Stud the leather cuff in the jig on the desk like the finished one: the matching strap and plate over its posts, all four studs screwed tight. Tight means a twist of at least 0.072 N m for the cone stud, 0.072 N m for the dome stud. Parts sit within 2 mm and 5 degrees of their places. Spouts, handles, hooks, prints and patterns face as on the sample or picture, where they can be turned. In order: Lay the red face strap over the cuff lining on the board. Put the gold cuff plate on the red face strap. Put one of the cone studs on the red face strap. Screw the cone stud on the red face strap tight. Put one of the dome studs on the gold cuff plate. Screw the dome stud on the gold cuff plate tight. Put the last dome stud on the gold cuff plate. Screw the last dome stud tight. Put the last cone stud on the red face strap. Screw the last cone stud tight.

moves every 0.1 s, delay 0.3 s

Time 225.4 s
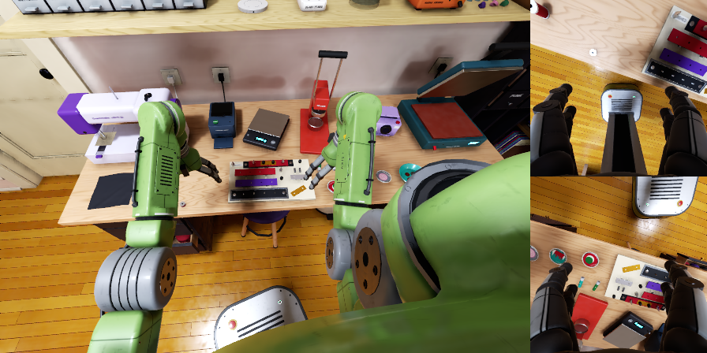C556 R557645352500600500408500461126t518426647i518574647m482574647r482426647e549610281 L450645342500600500592500539126t518574647i518426647m482426647r482574647e454600268

R500499499 L500499499
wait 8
R498500499500499500500 L498500498
R494500505500496500500t500506500i500494500m500494500r500506500 L491500498
R488500512500491500500t500512500i500489500m500489500r500511500 L483499498
R479501520500485500500t500511500i500489500m500489500r500511500 L471499496
R470502527501479500500t500509499i500490499m500490499r500511499 L461500494
R464502531501476500500t500506500i500489500m500489500r500511500 L457500493
R460502531501476500500t500505500i500489500m500489500r500511500e494499518 L461500492e486503499
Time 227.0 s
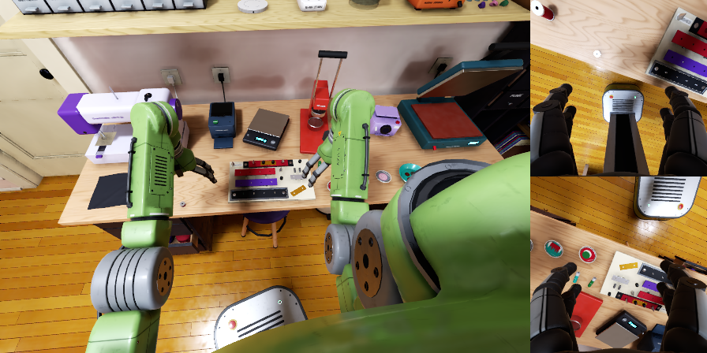C556 R553645356500600499412500452114t518435647i518565647m482565647r482435647e549610283 L445645342500600500592500539126t518574647i518426647m482426647r482574647e453600268

R457502529501476500500t500506500i500488500m500488500r500512500e486495528 L471499492e490504500
R455502526500475501500t500507500i500489500m500489500r500511500e484494528 L481499493
R454501524501475501500t500508500i500489500m500489500r500511500e482495527 L491499496e497498500
R454502521501476501500t500508500i500488500m500488500r500512500
R452502518501476501500t500508500i500488500m500488500r500512500
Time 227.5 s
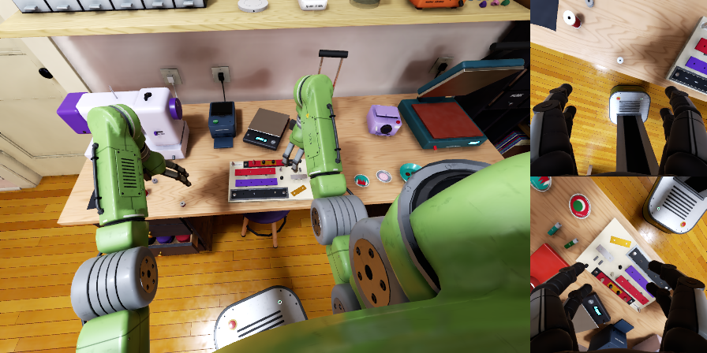C556 R532647372501600499441500419087t518446647i518549647m482549647r482452647e544607298 L426644338500600500592500539126t518574647i518426647m482426647r482574647e447600266

R451502516501475501500t500509500i500488500m500488500r500512500 L500499499
R454502513501476501500t500509500i500488500m500488500r500512500
R459501510501477501500t500511500i500488500m500488500r500512500
R469500506502483501500t500512500i500494500m500494500r500506500
R481500503502489501500t500512500i500494500m500494500r500506500
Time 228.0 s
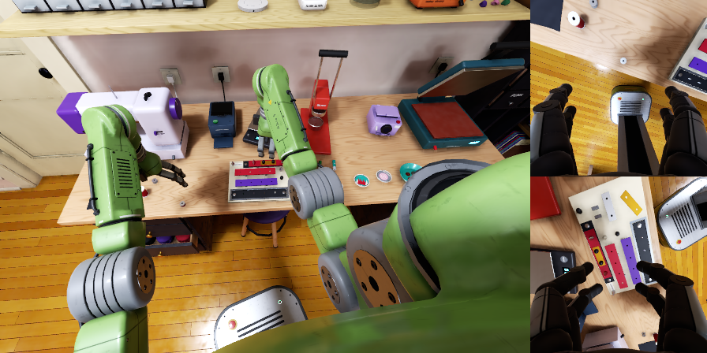C556 R506648383500600499484499401057t518459647i518532647m482532647r482469647e532603311 L425644338500600500592500539126t518574647i518426647m482426647r482574647e446599265

R492500501t500512500r500503500
R498499500500498500500t500507498i500486496m500486496r500514496
Rt500502500i500499500m500499500r500501500
Rt500502500
hold
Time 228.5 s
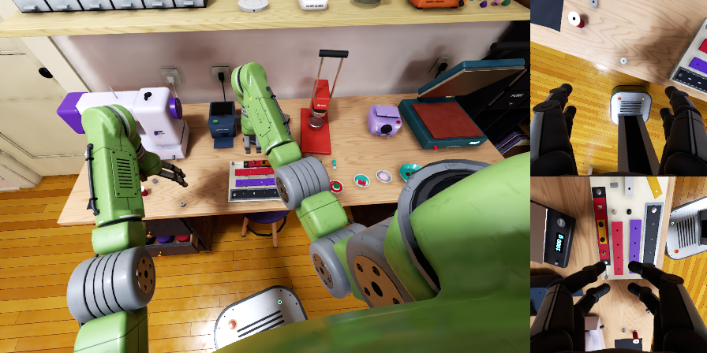C556 R494649385500600500506500400028t518477647i518521647m482521647r482479647e526601316 L425644338500600500592500539126t518574647i518426647m482426647r482574647e446599265

hold
R501499498
L501499498
R501498498
hold
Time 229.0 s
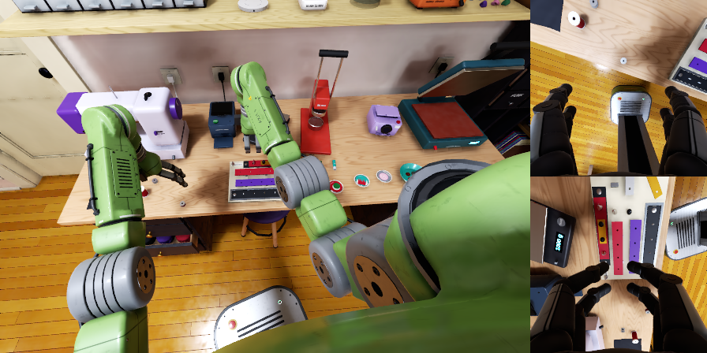C556 R494649385500600500507500400025t518480646i518520647m482520647r482480647e525601316 L425644338500600500592500539126t518574647i518426647m482426647r482574647e446599265

hold
hold
R500501499 L500501499
R500506499e500506501 L500506499e500508501
R500514499e500514501 L500513498e500516501
R501520499e500521501 L500520498e499523502
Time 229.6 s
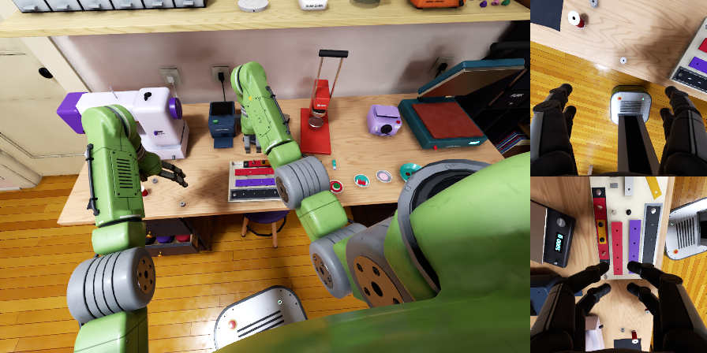C556 R494648385500600500507500400025t518480646i518520647m482520647r482480647e525601316 L425644337500600500592500539126t518574647i518426647m482426647r482574647e446599265

R500524499e500525501 L500525499e499526502
R500528499e500527500 L501529500e500527501
R500527499e500525500 L501526499e500525501
R501523498e500523500 L500523499e500524501
R501521498e500522501 L500521499e499523501
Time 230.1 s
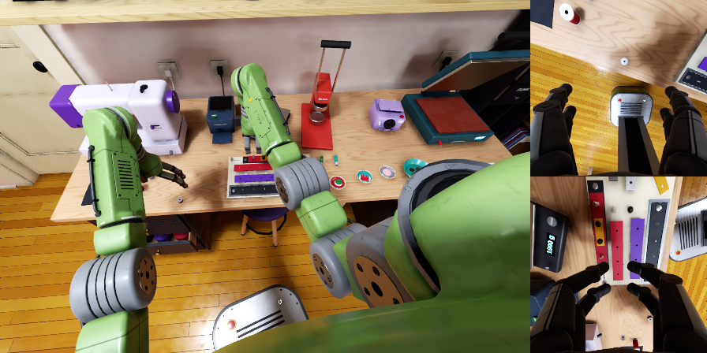C556 R494650385500600500507500400025t518480646i518520647m482520647r482480647e525600316 L425645337500600500592500539126t518574647i518426647m482426647r482574647e446599265

R500521499e500522501 L500521499e499522501
R500522499e499522501 L500522499e500522501
R500520499e500522501 L500521499e500522501
R500516499e500520501 L501516499e500519502
R500509499e499513501 L501509499e499513502
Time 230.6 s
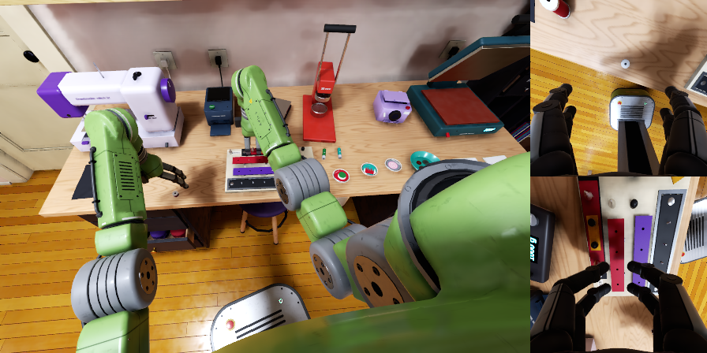C556 R494651385500600500507500400025t518480646i518520647m482520647r482480647e525601316 L425646337500600500592500539126t518574647i518426647m482426647r482574647e446600265

hold
R501500499
hold
hold
L500500499
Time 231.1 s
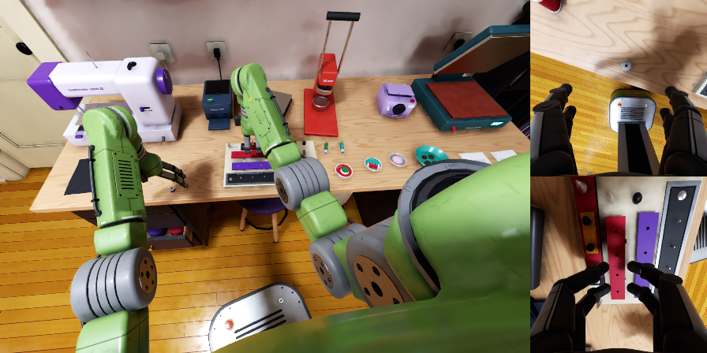C556 R494649385500600500507500400025t518480646i518520647m482520647r482480647e525602316 L425645337500600500592500539126t518574647i518426647m482426647r482574647e446601265

R500502500
R500508500
R500513501501501500500
R500517501
R501517500
R501512499
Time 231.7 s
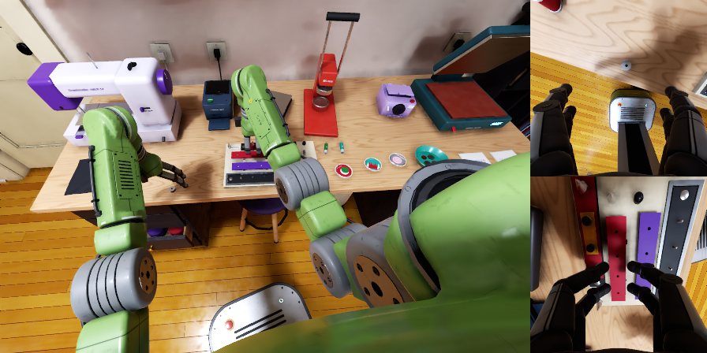C556 R494651385500600499507499400025t518480646i518520647m482520647r482480647e525603316 L425645337500600500592500539126t518574647i518426647m482426647r482574647e446601265

R500507499
R500503499
hold
hold
Rt500501500i500498500m500498500r500502500
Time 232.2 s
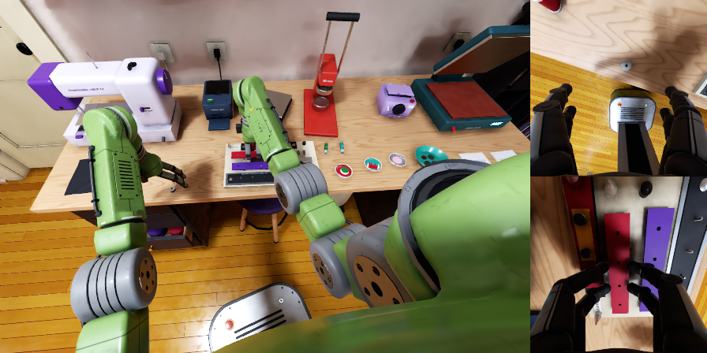C556 R494659386500600500506500400025t518480646i518520647m482520647r482480647e526607316 L425645337500600500592500539126t518574647i518426647m482426647r482574647e446601265

Rt500504500i500495500m500494500r500505500
Rt500504500i500494500r500506500
R501500499t500504500i500494500m500494500r500506500
Rt500504500i500499499m500499499r500501499
Rt500504500i500499499m500499499r500501499
Rt500499500i500497499m500497499r500504499
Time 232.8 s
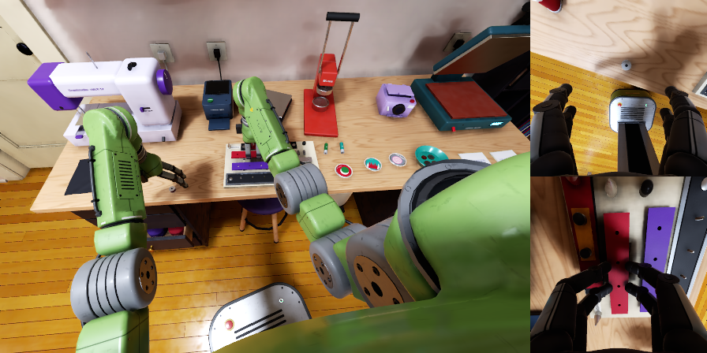C556 R494659386500600500506500400018t518483646i518517647m482517647r482483647e526607316 L425645337500600500592500539126t518574647i518426647m482426647r482574647e446601266

Rt500503499i500491498m500491498r500509498
Rt500505498i500488496m500488496r500512496
Rt500507497i500487495m500487495r500513495
R500501499
hold
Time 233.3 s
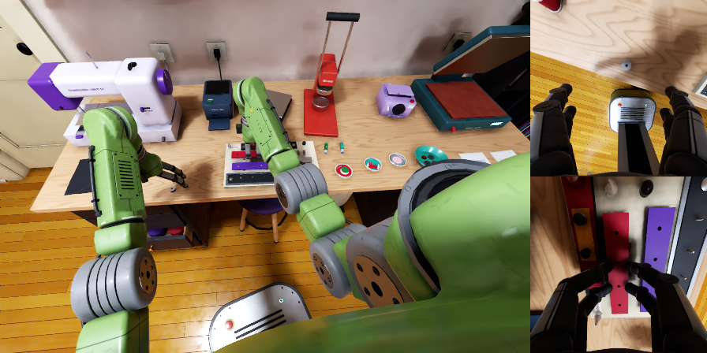C556 R494659386500600500506500400016t518485646i518516647m482517647r482482647e526607316 L425645337500600500592500539126t518574647i518426647m482426647r482574647e446601266

hold
R500495499
R501490496
R503488485
R505490472
R507494463
R508498459
R507500460
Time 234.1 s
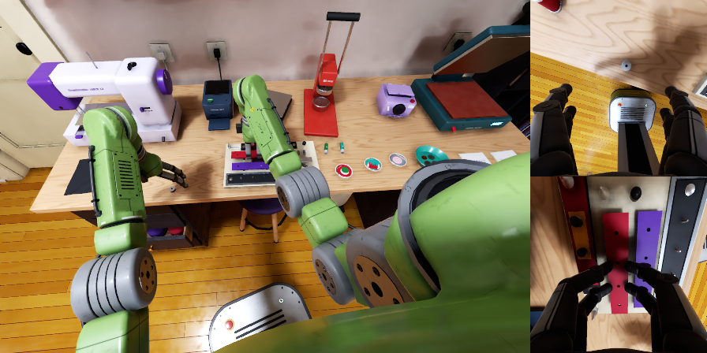C556 R495655382500600501506501400016t518485646i518516647m482516647r482482647e526606313 L425645337500600500592500539126t518574647i518426647m482426647r482574647e446601265

R506501465499500500500
R505504476
R503506486
R501504494
hold
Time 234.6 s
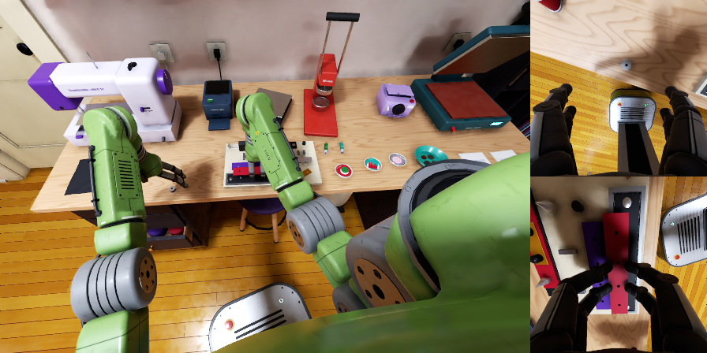C556 R499655363500600501506501400016t518485646i518516647m482516647r482482647e532612297 L425645338500600500592500539126t518574647i518426647m482426647r482574647e446601266

hold
hold
R501500498
R501501498500501500500
R500501499
R500502499
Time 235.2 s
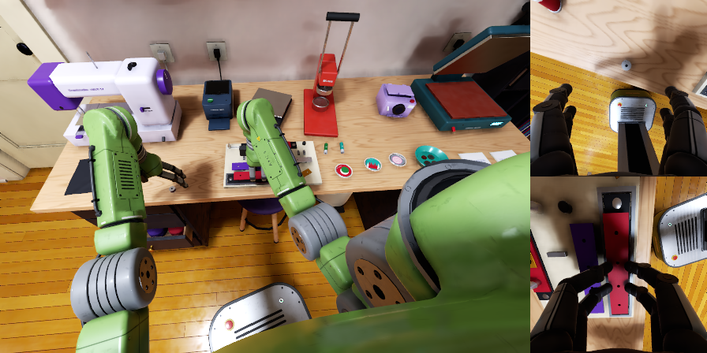C556 R499656361500600500506500400016t518485646i518516647m482516647r482482647e534613294 L425645338500600500592500539126t518574647i518426647m482426647r482574647e446601266

R500503499
R500504499
R500504499
R501505499
R501504499
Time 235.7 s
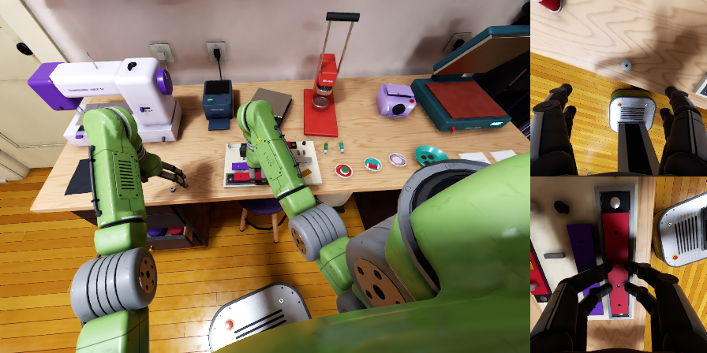C556 R499658360500600500505500400016t518485646i518516647m482516647r482482647e534614294 L425645338500600500592500539126t518574647i518426647m482426647r482574647e446601266

hold
R500500499
hold
hold
Rt500506498i500489496m500488496r500512496
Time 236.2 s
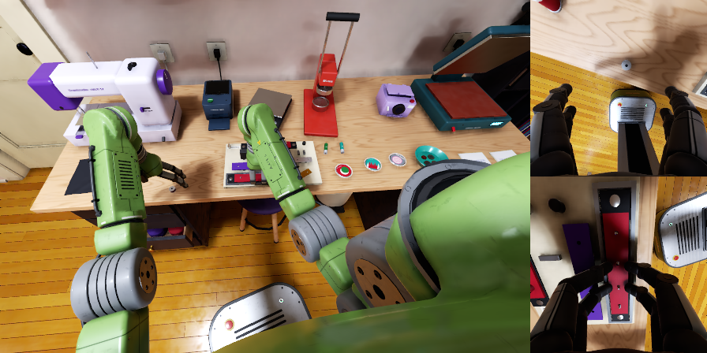C556 R499660360500600500505500400016t518485646i518516647m482516647r482482647e534615293 L425645338500600500592500539126t518574647i518426647m482426647r482574647e446601266

Rt500502499i500494498m500494498r500507498
Rt500499500i500500499m500499499r500502499
Rt500497500i500502499m500502499r500500499
hold
Ri500502500
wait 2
R500495499
R500489499
R506482500501497500500
